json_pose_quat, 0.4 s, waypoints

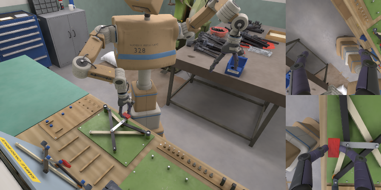R 301 -194 74, 11 9 -99, 62 -78 0, 24, tips 0 -20 145, 0 21 146. L 446 309 445, 0 0 -100, 0 -100 0, 126, tips 0 75 146, 0 -74 147. Base. Camera 1147 -311 900, -76 20 -61, 24 97 3
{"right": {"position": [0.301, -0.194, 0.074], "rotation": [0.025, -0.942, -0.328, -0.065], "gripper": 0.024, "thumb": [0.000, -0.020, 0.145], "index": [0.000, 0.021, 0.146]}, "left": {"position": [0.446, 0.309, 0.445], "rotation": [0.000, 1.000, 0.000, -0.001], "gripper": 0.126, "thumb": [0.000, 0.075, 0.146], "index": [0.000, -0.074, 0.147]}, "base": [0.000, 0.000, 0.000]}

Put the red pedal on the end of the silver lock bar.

{"right": {"position": [0.302, -0.192, 0.074], "rotation": [0.037, -0.938, -0.327, -0.105], "gripper": 0.009, "thumb": [0.000, 0.001, 0.136], "index": [0.000, -0.010, 0.132]}}
